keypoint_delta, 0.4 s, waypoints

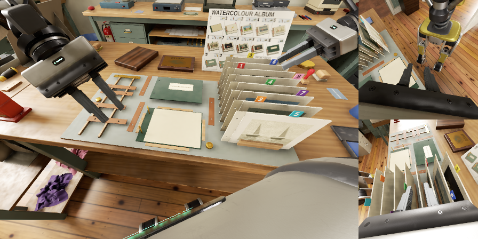R 327 202 386, -70 70 10, 13 0 99, 30. L -142 197 177, 56 74 -38, -77 28 -58, 30. Base. Head -20 52. Camera 434, 0 79 62, 100 0 0

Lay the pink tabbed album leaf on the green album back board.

R504507499500500500500500500 L501515498554452490538448505 B500500501
